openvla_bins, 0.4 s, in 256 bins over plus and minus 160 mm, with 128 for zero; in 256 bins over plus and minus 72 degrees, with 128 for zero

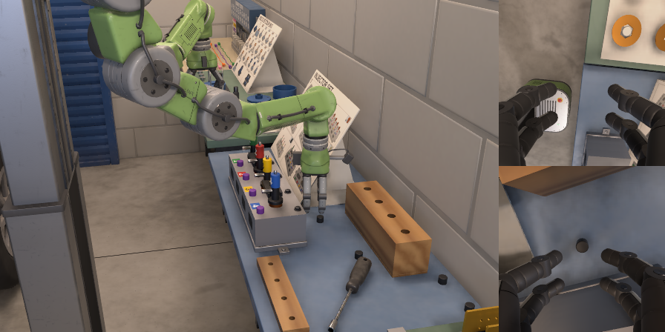R 160 90 1337, 2 91 41, -8 41 -91, 42, tips 18 -29 146, 18 29 147, -18 29 147, -18 -29 146. L -144 -220 1695, 2 91 40, 96 -13 24, 55, tips 18 36 147, 18 -36 146, -18 -36 147, -18 37 146. Base. Camera 682, -2 -91 -41

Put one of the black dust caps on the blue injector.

128 146 135 128 128 128 49 128 138 128 128 118 128 128 118 128 128 136 128 128 128 128 128 128 128 112 128 128 128 128 128 128 128 128 128 128 128 128 128 128 128
